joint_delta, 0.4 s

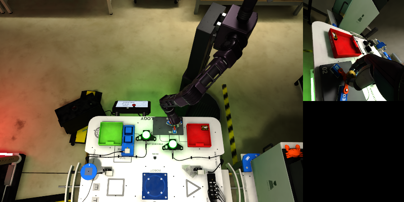R joints -50 74 -71 83 104 69 4, -51 -475 61, 0 0 -100, 92 -40 0, 19, tips 15 23 104, 20 55 105, 4 55 105, -8 36 47, -18 35 43. Torso joints 880. Base. Camera 93 -1065 1523, -22 40 -89, 87 49 0

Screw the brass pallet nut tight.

R520504478533570507518485t503528488i498485495m500485493r500500500l501499501 B500500500
